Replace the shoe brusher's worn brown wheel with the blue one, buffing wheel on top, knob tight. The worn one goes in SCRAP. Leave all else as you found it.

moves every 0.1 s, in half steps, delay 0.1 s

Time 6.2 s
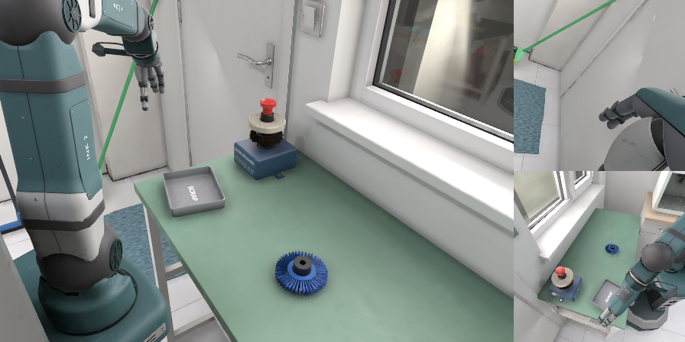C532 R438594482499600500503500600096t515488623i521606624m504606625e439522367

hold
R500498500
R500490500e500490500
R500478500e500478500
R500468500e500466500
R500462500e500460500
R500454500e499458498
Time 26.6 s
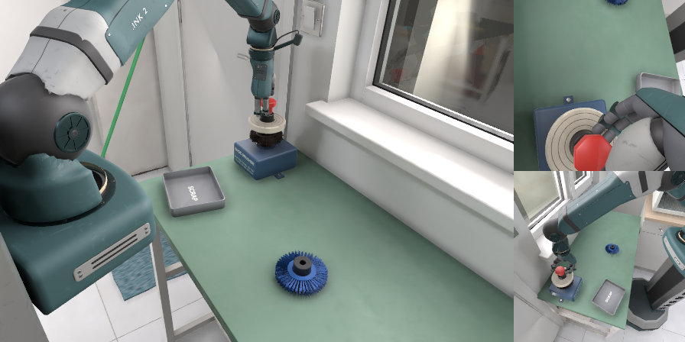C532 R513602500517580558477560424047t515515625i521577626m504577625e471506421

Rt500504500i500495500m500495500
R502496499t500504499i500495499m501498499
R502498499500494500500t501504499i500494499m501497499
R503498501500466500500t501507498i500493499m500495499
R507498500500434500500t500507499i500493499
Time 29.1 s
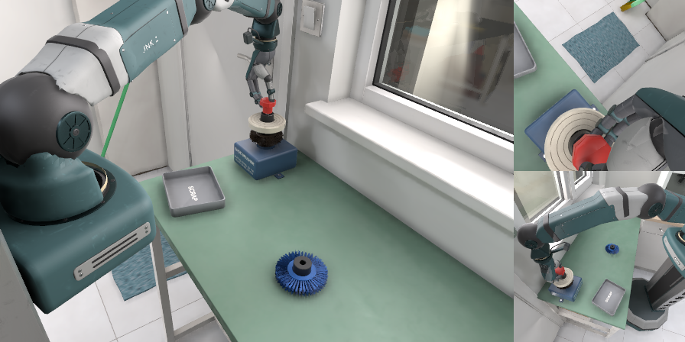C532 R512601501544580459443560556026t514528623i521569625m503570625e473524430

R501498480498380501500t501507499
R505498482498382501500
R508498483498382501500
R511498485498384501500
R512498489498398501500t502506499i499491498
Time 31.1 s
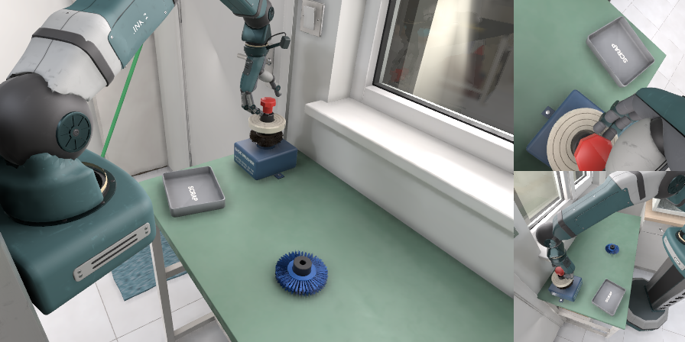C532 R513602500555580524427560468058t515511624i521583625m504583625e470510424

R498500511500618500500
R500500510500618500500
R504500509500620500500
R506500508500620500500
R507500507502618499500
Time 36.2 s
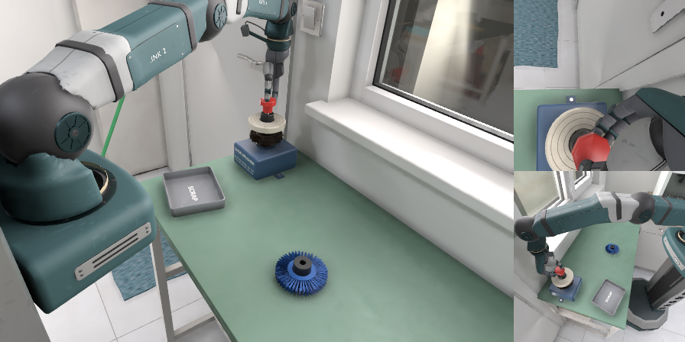C532 R513601502495580440507560580026t515530623i522571625m504571625e477532430

R488502486500382500500t502507498m500494498
R490502485500380500500t502506498i499490497m500493498
R493500483498380501500i499489497
R498500482498382501500t503508498
R500500483498382501500t503510497i500488497m501493498
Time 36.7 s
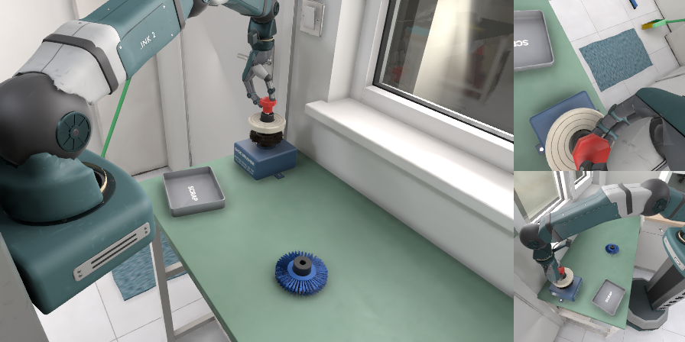C532 R512601501555580476427560533026t514529623i521570625m503571625e471518428

R503500483500382500500t502512497i500487497
R506500484498382501500
R510500486498384501500
R510500490498398501500
R510500493498418501500t502510497i499488497
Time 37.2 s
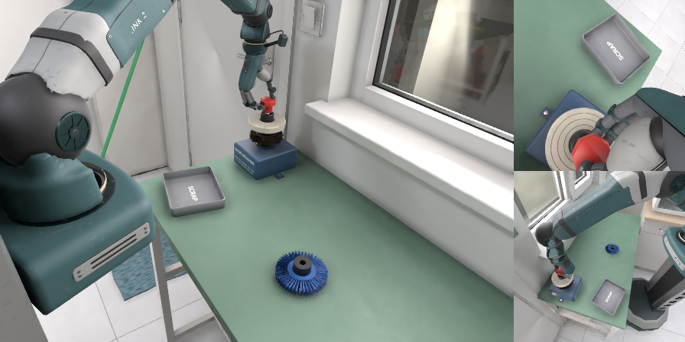C532 R512601500551579533433561457026t515529623i521569625m504570625e469508423

R507500495498454501500
R504500499498484501500
Rt502509498i499490497
hold
Rt501507499i500492498m500496499
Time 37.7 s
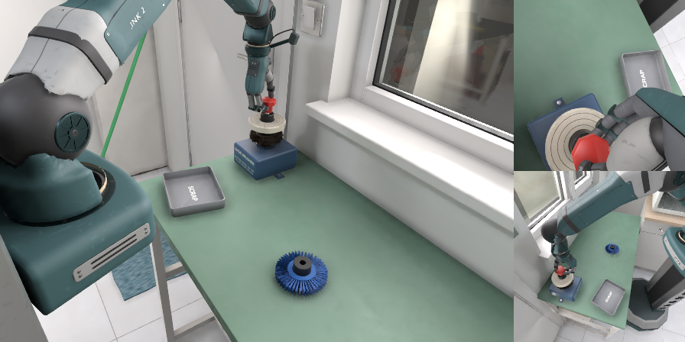C532 R513601500534579550455561435026t515529623i521570625m504570625e470506421

Rt500502500i500497500m500498500
Rt500499500i500501500m500501500
R503502501498502501500t500496500i500503500m500503500
R502504499498508501500t500494500i500504500m500505500
R498504501500536500500t500482501i500513500m500513500
R495504503500566500500t501481501i500510500m500509500
R493504507500592500500t501487501
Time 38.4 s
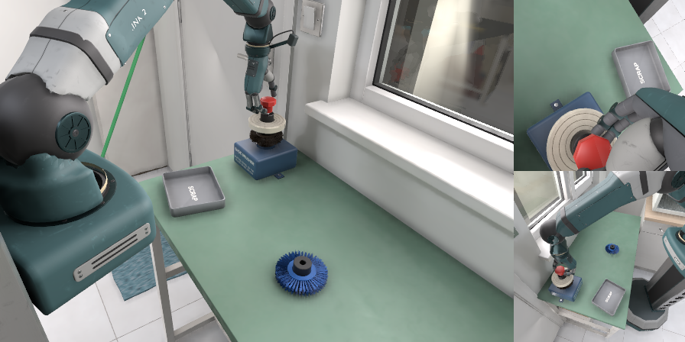C532 R513601500543580543443560444048t515517624i521580626m504580625e470507422

R493502507500610500500t500496500
R495500511500618500500t500501500
R498500511500620500500
R500500510500618500500
R504500509500618500500
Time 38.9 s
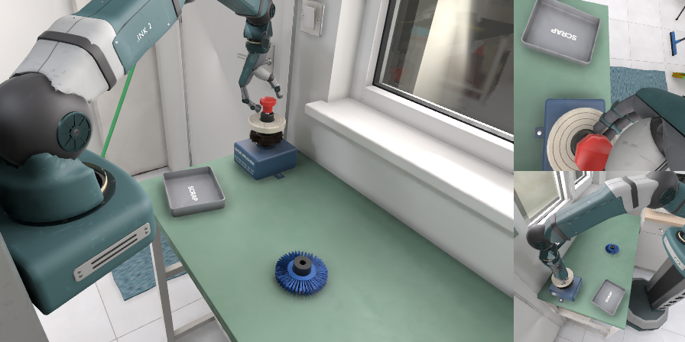C532 R512602500558580484423560521057t515510624i521583625m504582625e471516427

R506500508500620500500
R507502507500620500500
R509500506500618500500
R511500505500618500500
R511500502502618499500
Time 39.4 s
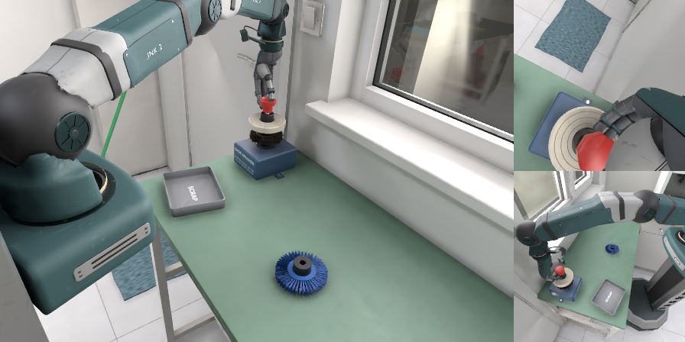C532 R512602500511580441485561578057t515510624i521583625m504582625e475530430

R510500500502618499500
R511498498500618500500
R511500495500618500500
R510500493500618500500
R506498491500620500500
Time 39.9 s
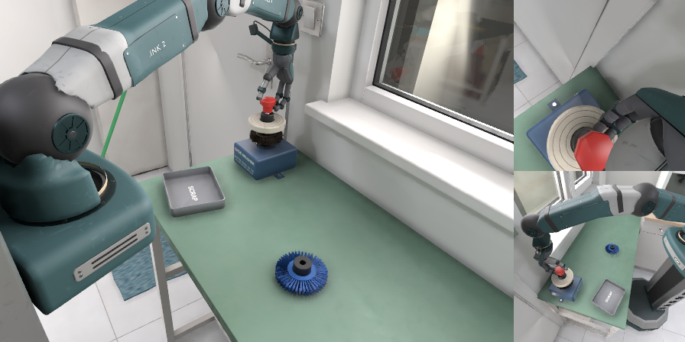C532 R513602501452580463563560548057t515511624i521583625m504582625e479527427

R503498491500620500500
R502500489500618500500
R499500488500618500500
R498500489500618500500
R496500491500620500500
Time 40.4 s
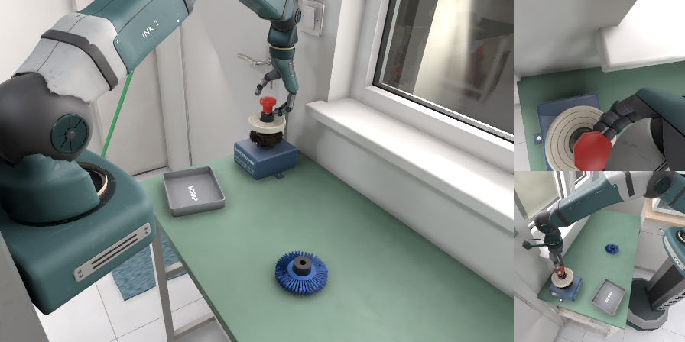C532 R513602500446580527571560464057t515511624i521583625m504582625e478513422

R493500490500620500500
R490500492500618500500
R489500495500616500500
R492500498500604500500
R493500500498584501500
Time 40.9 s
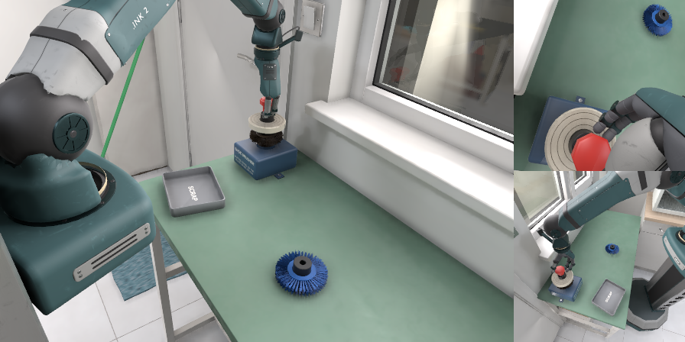C532 R513602500500580561501561420057t515511624i521583625m504582625e473505420

R497500499498548501500
hold
R500500500500502500500
hold
hold
R500498500t500506500i500494500m500494500
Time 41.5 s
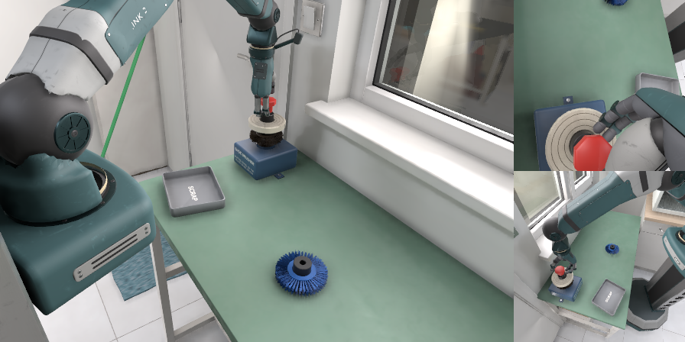C532 R513602500517580558477560424057t515511624i521583625m504582625e471505421

Rt500512500i500488500m500488500
R500496500500498500500t500512500i500488500m500488500
Rt500510500i500495500m500495500
R502496499500498500500t500503500i500495500m500496500
R502498499500492500500t500498500i500499500m500499500
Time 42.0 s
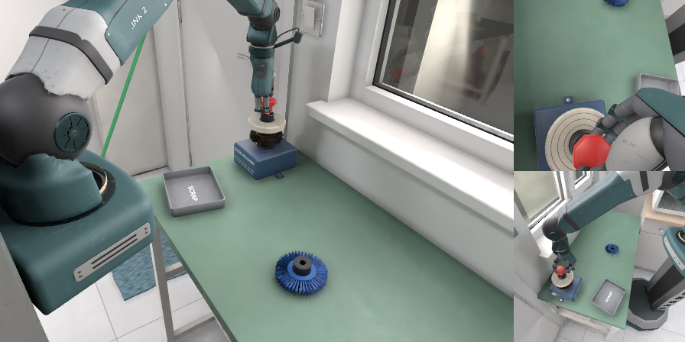C532 R513601500517580558478560423033t516523624i521572625m504571625e471505420

R504498499500466500500t500504499i500495499m501497499
R508498502500436500500t500506499i500495499
R509498503500408500500t500508499i500493499m500496499
R511498505500390500500t500507499i500492499m500495499
R510498508502382499500t500507498i500491498
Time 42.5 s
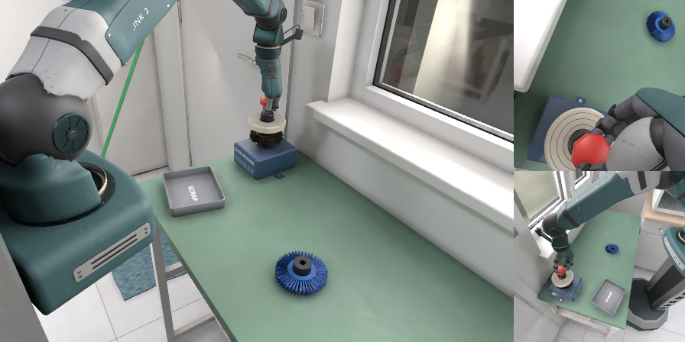C532 R513601500484580558521560423028t516527624i521570626m504570625e473505420

R507498510502380499500t500507498i499490497m500494498
R504498512500380500500t500508498
R502498513500382500500t500508498i499489497m500494498
R499498513502380499500t500509498i500488497m501493498
R495498513502380499500
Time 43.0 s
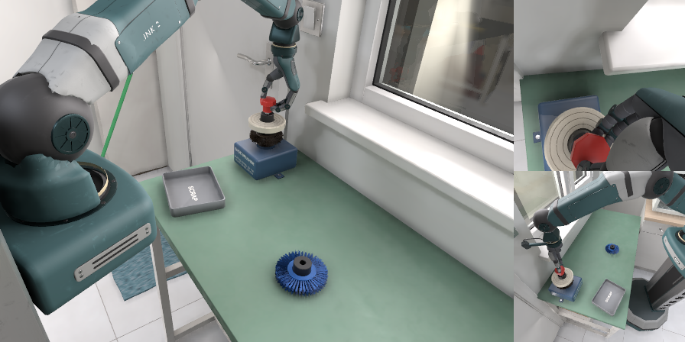C532 R514601500441580511578560485026t516528623i521570625m504569625e478513422

R491498511500380500500t499508498
R487498509500382500500t499507498i499490498
R486500507500382500500t499506498m500494498
R483500504500380500500t499505499i500490498
R481500501500380500500t498504499i500490498
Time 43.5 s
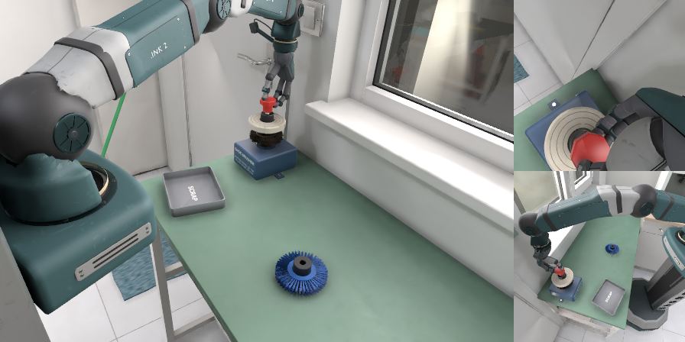C532 R514601501469580448541560569026t516529623i521571626m504570626e479530429

R481500496500380500500t499505499i500488497
R483500492500382500500m501493498
R485500489498382501500m501494498
R485500486498380501500m501493498
R489500484498380501500
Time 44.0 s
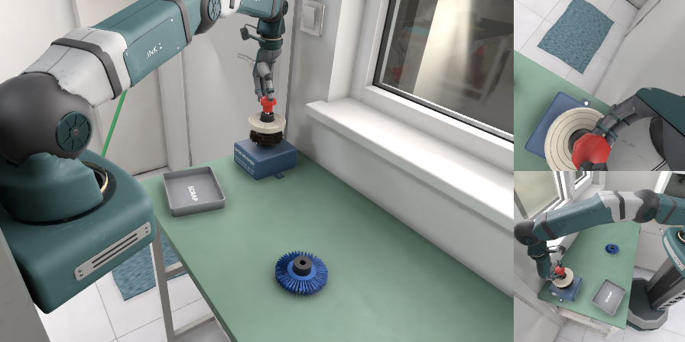C532 R512601501528580447464560571026t514529623i521570625m503570625e475529430

R492500481498382501500t502506499m501492498
R496500481498382501500
R501502480498382501500
R505502479498380501500
R509502482498380501500i499491498m501494498
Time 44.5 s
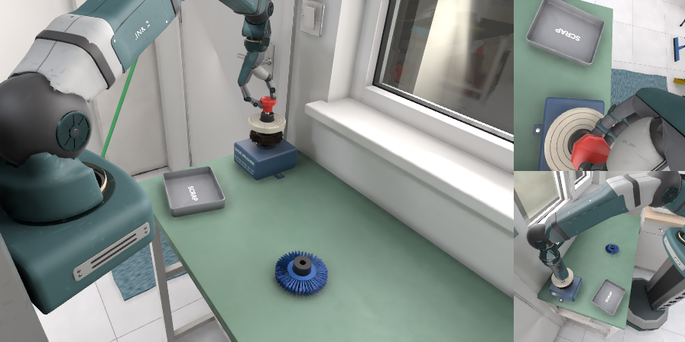C532 R512601501561580502420561499026t514528623i521569625m504569625e470515427

R511502485498384501500
R512502489498398501500t502505499i499492498m501495498
R510504493498418501500
R508504497498454501500
R506504498498486501500
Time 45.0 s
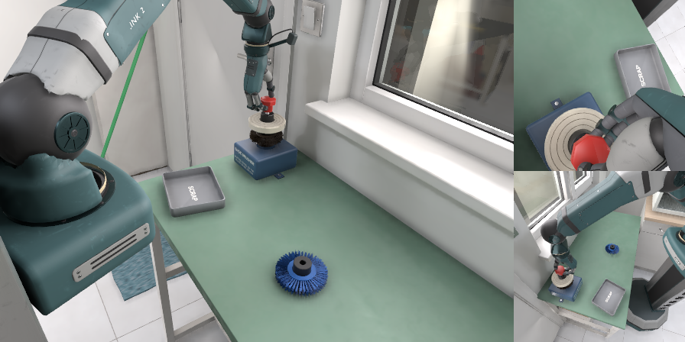C532 R512601500536579549453561436026t515528624i521569625m504569625e470506421

R504504499498498501500t502507498
hold
Rt502508498i500491498m500494498
Rt501507499i500493499m500496499
Rt500502500i500498500m500499500
Rt500499500i500501500m500501500
R504504499498504501500t500497500i500503500m500504500
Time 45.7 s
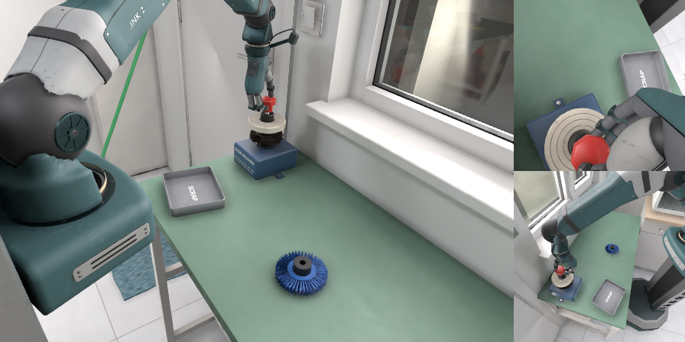C532 R513601500534579550455561434026t515527623i521569625m504569625e470505421

R503504501498508501500t500494500i500505500m500505500
R499504503500530500500t501484501i500514500m500513500
R495502503500556500500t501482501i500511500
R495500506500586500500
R494500509500608500500t500497500
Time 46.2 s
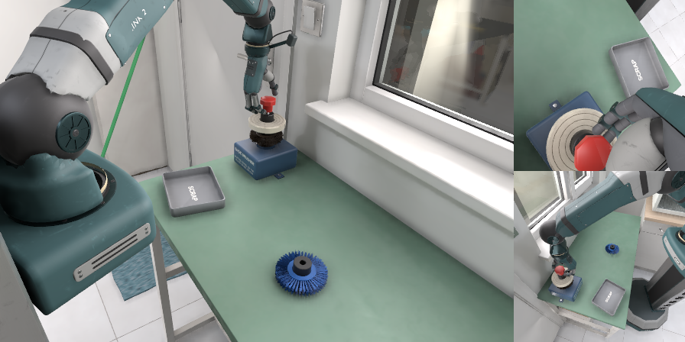C532 R513601500544580541441560446053t515513624i521581626m504581625e470507422

R494502509500616500500t500502500
R497502509500618500500
R500500510500620500500
R502500511500618500500
R505500511500618500500
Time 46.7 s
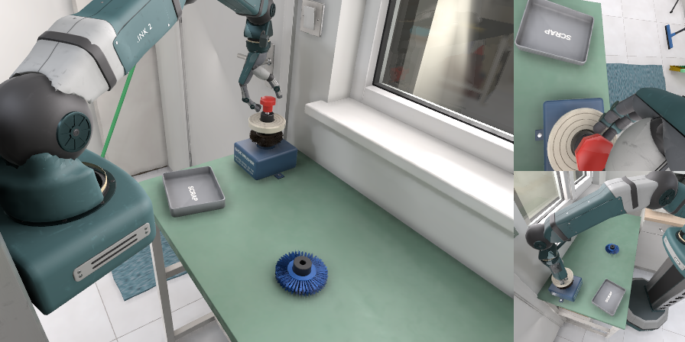C532 R512601500557580481424560526058t515510624i521583625m504583625e471518428

R508500509500620500500
R509500506500620500500
R511500505500618500500
R511500502502618499500
R510500500502618499500
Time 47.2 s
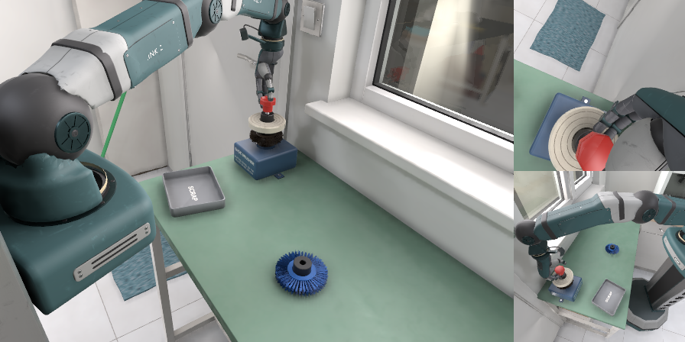C532 R513601501501580440499560580058t515511624i521583625m504583625e477531430

R511498498500618500500
R511500495500620500500
R510500493500620500500
R507498493500618500500
R504500492502618499500
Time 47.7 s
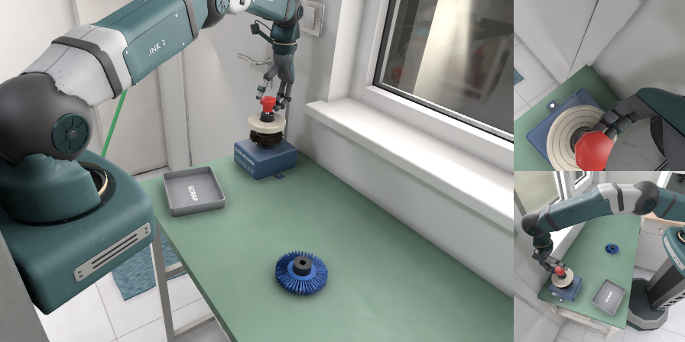C532 R513601501450580467567560544058t515511624i521583625m504583625e479524426

R503500491502616499500
R502498489500598500500
R499500491500574500500
R499500496500542500500
R500500500
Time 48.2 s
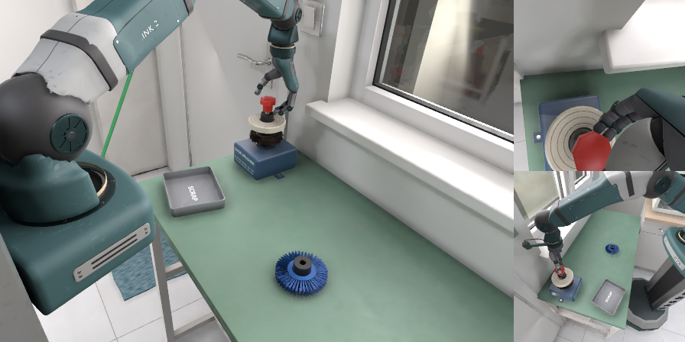C532 R513601500445580524574560469058t515511624i521583625m504583625e477511421

hold
hold
Rt500506500i500494500m501494500
Rt500512500i500488500m501488500
R500498500500498500500t500512500i500488500m500488500
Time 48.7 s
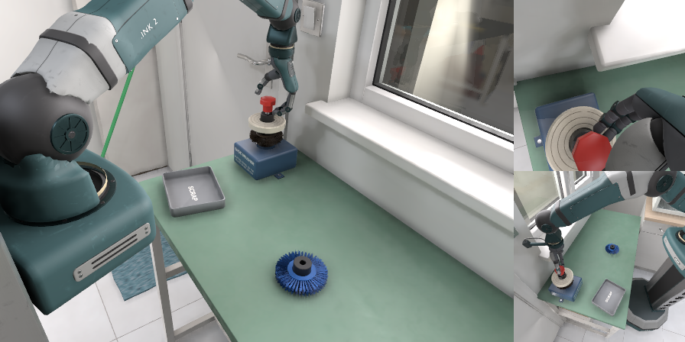C532 R513601500445580525573560467055t515512624i521581625m504582625e477512421

Rt500507500i500496500m500493500
R500498500500498500500t500503499i500497499m500501499
R500500500500494500500
R499500503500476500500t500505499i500493499m500498500
R501500504500452500500
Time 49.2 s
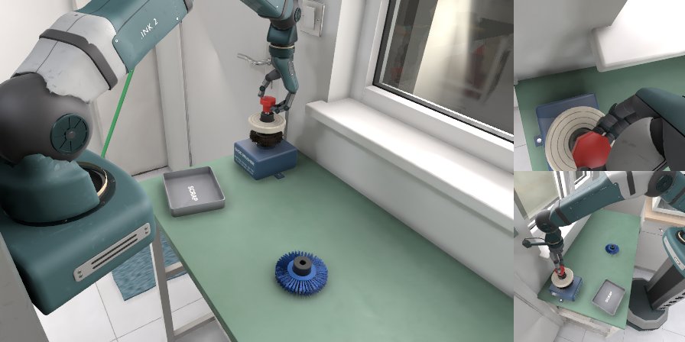C532 R514601500444580522574560471036t515522624i521573625m504573624e478512422

R498502508500424500500
R497502509500400500500
R494502512500390500500i500494499m500498499
R490502510500388500500
R488502508500388500500
